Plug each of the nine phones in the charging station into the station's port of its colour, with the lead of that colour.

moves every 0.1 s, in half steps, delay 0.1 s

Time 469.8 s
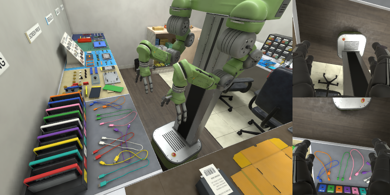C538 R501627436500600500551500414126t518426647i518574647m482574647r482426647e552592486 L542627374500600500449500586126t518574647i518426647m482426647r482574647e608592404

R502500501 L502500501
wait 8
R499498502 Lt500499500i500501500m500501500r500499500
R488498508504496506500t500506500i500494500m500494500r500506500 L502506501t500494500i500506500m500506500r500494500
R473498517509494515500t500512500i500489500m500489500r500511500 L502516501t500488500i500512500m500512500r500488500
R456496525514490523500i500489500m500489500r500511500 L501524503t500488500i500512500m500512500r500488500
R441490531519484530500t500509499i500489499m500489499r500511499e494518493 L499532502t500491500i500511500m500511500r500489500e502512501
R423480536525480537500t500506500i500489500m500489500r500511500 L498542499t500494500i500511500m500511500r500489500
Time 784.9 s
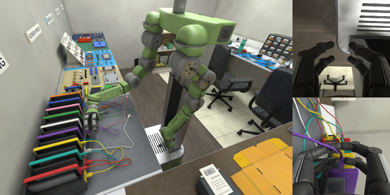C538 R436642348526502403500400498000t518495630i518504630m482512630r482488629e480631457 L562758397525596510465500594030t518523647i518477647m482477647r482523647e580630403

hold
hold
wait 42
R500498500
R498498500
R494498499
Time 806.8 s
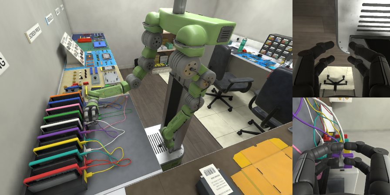C538 R432642363526498403500400502000t519498629i518512630m482512630r482488630e481637464 L562758397525596510465500594030t518523647i518477647m482477647r482523647e580630403

R496498499
R494496499
hold
R498498501
hold
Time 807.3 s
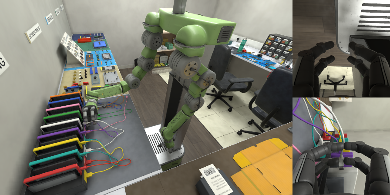C538 R430642362526498403500400502000t519498629i518512630m482512630r482488630e479636463 L562758397525596510465500594030t518523647i518477647m482477647r482523647e580630403

hold
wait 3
R498498500
R494498499
R492498498
R492500498500502498500
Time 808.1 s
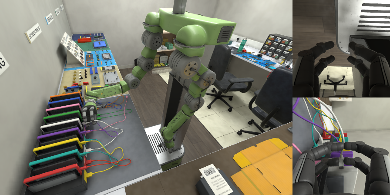C538 R429642362526498403500400502000t519498629i518512630m482512630r482488630e478636463 L562758397525596510465500594030t518523647i518477647m482477647r482523647e580630403

R490498498
R490498498
R488498497
R486498497
R485498494
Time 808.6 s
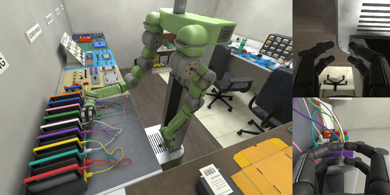C538 R427642361525498403499400502000t519499629i518512630m482512630r482488630e477635462 L562758397525596509465500594030t518523647i518477647m482477647r482523647e580630403

R485498494
hold
R487498495498500500500
R488498497
R492498498
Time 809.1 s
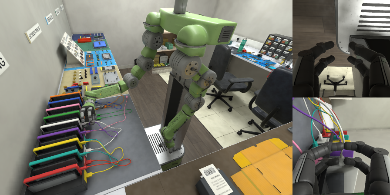C538 R427642361525497403500400503000t519499629i518512630m482512630r482488630e476634461 L563758397525596509465500594030t518523647i518477647m482477647r482523647e580630403

R496498499
R500498500
R502498500
hold
hold
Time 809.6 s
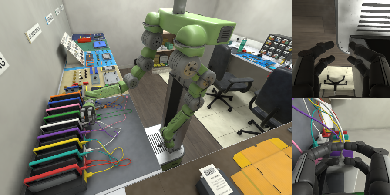C538 R427642361525497403499400503000t519499629i518512630m482512630r482488630e477635462 L562758397525596510465500594030t518523647i518477647m482477647r482523647e580630403

hold
Rt500514489i500475482m500475482r500525482
Rt500506493i500482488m500482488r500518488
Rt500493500i500496497m500496497r500504497
R502498500t500484502i500505501m500505501r500495501
Rt500484502i500508501m500507501r500494501
Rt500488502m500508501r500493501
Rt500496501m500504501r500496501
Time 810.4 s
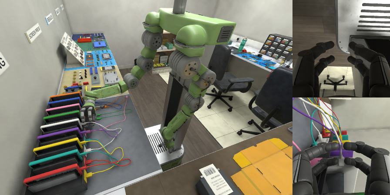C538 R427642361525497403499400503012t518485630i518514630m482515630r482485630e477635462 L562758397525596509465500594030t518523647i518477647m482477647r482523647e580630403

Ri500501500m500501500r500499500
Rt500501500
hold
R503498503
hold
hold
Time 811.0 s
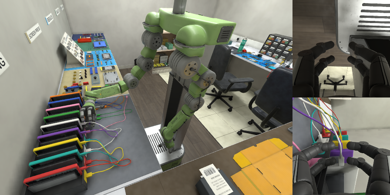C538 R427642361525497403499400503020t519482631i518518630m482519631r482481631e477635462 L562758397525596510465500594030t518523647i518477647m482477647r482523647e580630403

R500500508
R498498518502500500500
R496494526506500501500
R495490530510500502500
R498482526519498505500
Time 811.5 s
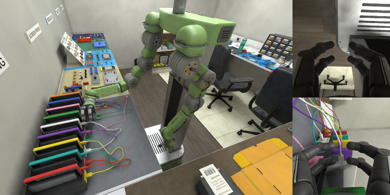C538 R427641364525499403500400501020t519482631i518518630m482519631r482481631e477635463 L562758397525596510465500594030t518523647i518477647m482477647r482523647e580630403

R500472518529498509500
R499466512536500511500
R498464508539500509500
R499466506539500509500
R499470506535500510500
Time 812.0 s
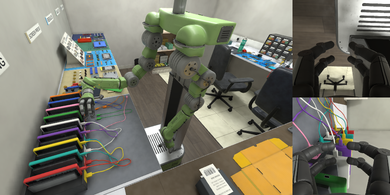C538 R426635369525527407507404474020t519482631i518518630m482519631r482481631e477633464 L562758397525596509465500594030t518523647i518477647m482477647r482523647e580630403

R501476504525500508500
R501484502516500504500
R500492502
hold
hold
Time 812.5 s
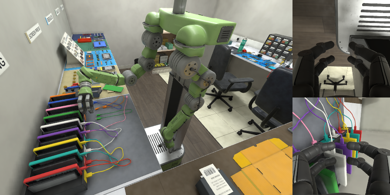C538 R425631370522546414512411455020t519482631i518518630m482519631r482481631e474628461 L562758397525596510465500594030t518523647i518477647m482477647r482523647e580630403

R503500505502498500500
R503502515508498502500
R501504531513496505500
R499510555524492510500
R500514576534488512500
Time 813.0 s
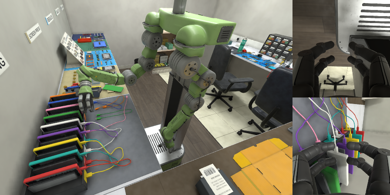C538 R425632373523551417514414451020t519482631i518518630m482519631r482481631e473627461 L562758397525596510465500594030t518523647i518477647m482477647r482523647e580630403

R500514586540486514500
R499514588543486517500
R498514584545484519500
R499514580545484519500
R500512574544486521500
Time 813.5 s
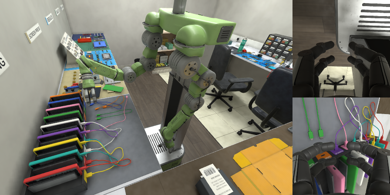C538 R425637396522580443532439427020t519482631i518518630m482519631r482481631e472621463 L562758397525596509465500594030t518523647i518477647m482477647r482523647e580630403

R500516568542486523500
R500526560542486523500
R502540550540486522500
R502560535536488521500
R501576523530490520500e530538497
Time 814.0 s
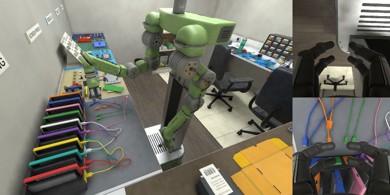C538 R424644414508597479550478416020t519482631i518518630m482519631r482481631e479614463 L562758397525596509465500594030t518523647i518477647m482477647r482523647e580630403

R501568513523492516500
R501546506514496512500e519520498
R501522504507498506500
R501508502
hold
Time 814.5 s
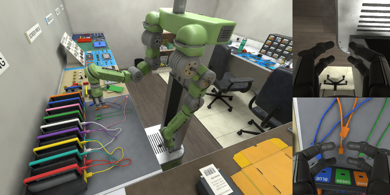C538 R423658419497600498556500417020t519482631i518518630m482519631r482481631e484621463 L562758397525596510465500594030t518523647i518477647m482477647r482523647e580630403

hold
R498502500503502495500
R497508497509504488500
R495514495513506481500
R493520494516508475500
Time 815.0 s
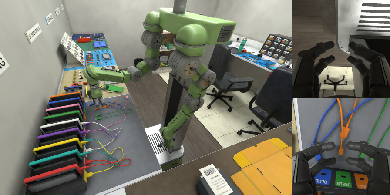C538 R423659418501600501555500417020t519482631i518518630m482519631r482481631e482619461 L562758397525596509465500594030t518523647i518477647m482477647r482523647e580630403

R495526497514508477500
R498530500508504485500
R500526502503502495500
R501518502
Re502474500
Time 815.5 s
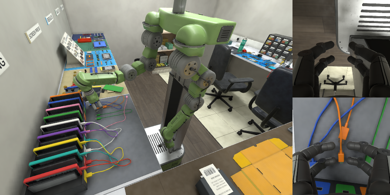C538 R422667417518598511551500414020t519482631i518518630m482519631r482481631e473614455 L562758397525596510465500594030t518523647i518477647m482477647r482523647e580630403

Re502472500
Re500468500
Re500470500
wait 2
Rt500503500i500498500m500497500r500503500
Rt500505500i500495500m500495500r500505500
Rm500495500r500505500
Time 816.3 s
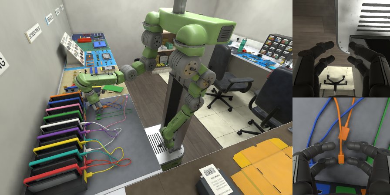C538 R422668418518598510551500414018t519483631i518517630m482517631r482483631e474615456 L562758397525596510465500594030t518523647i518477647m482477647r482523647e580630403

Rt500504500i500495500m500495500r500505500
Rt500503500i500495500m500495500r500505500
Rt500503500i500495500m500499500r500501500
Rt500503500i500495500
Rt500504500i500495500m500500499r500500499
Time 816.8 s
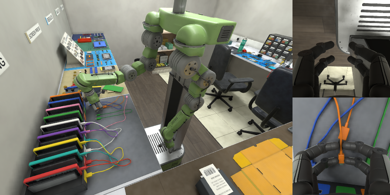C538 R422667418518598510551500414005t519489631i518510630m482513631r482487631e474615456 L562758397525596510465500594030t518523647i518477647m482477647r482523647e580630403

Rt500504500i500495500
Rt500504500
Rt500504500i500496500
Rt500504500i500495500
Rt500505499i500494499
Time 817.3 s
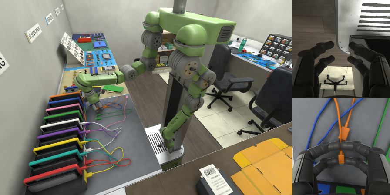C538 R422668418518598510551500414000t519493632i518506632m482514631r482486631e474615456 L562758397525596510465500594030t518523647i518477647m482477647r482523647e580630403

Rt500504497i500494496m500495498r500505498
Rt500511491i500483488m500484491r500516491
Rt500517485i500475478m500475483r500525483
Rt500519483i500472475m500474480r500526480
hold
